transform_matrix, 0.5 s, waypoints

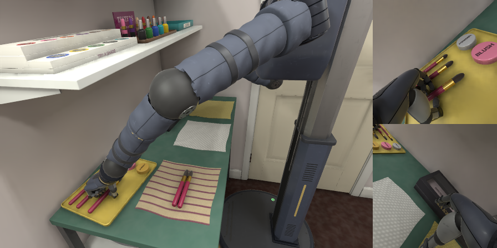R 384 -192 614, 0 0 -100, 99 16 0, 96, tips 15 -12 123, 21 106 124, 4 106 125, -13 107 122, -28 104 102. L 614 376 460, 4 -1 -100, -99 15 -4, 10, tips 18 -29 106, 17 -65 108, 7 -43 74, -10 -41 66, -21 -39 59. Base. Camera 184 770 1021, 24 -83 -50, -97 -25 -6
right matrix: -0.165 0.986 0.003 0.384 0.986 0.165 0.000 -0.192 -0.001 0.003 -1.000 0.614; gripper: 0.096; thumb: 0.015 -0.012 0.123; index: 0.021 0.106 0.124; middle: 0.004 0.106 0.125; ring: -0.013 0.107 0.122; little: -0.028 0.104 0.102
left matrix: -0.150 -0.988 0.039 0.614 -0.989 0.150 -0.006 0.376 0.000 -0.039 -0.999 0.460; gripper: 0.010; thumb: 0.018 -0.029 0.106; index: 0.017 -0.065 0.108; middle: 0.007 -0.043 0.074; ring: -0.010 -0.041 0.066; little: -0.021 -0.039 0.059
base: 0.000 0.000 0.000

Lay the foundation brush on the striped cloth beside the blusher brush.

right matrix: -0.165 0.986 0.005 0.384 0.986 0.165 -0.004 -0.193 -0.005 0.004 -1.000 0.613
left matrix: -0.149 -0.988 0.038 0.614 -0.989 0.149 -0.005 0.376 -0.001 -0.038 -0.999 0.459; gripper: 0.002; thumb: 0.018 -0.033 0.106; index: 0.018 -0.058 0.107; ring: -0.010 -0.041 0.065
